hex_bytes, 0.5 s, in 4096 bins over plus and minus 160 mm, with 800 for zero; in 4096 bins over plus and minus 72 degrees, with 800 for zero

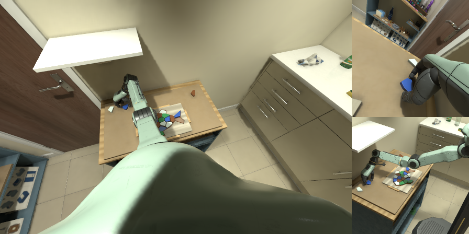R -407 747 564, 0 100 0, -99 0 -12, 31, tips 19 22 148, 20 91 150, 8 52 89, -13 48 79. Base. Camera 787, 0 85 53, 100 0 0

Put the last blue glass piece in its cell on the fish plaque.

800803825800800800C6B7FE8378007FA7C5800800800800800800800800800800
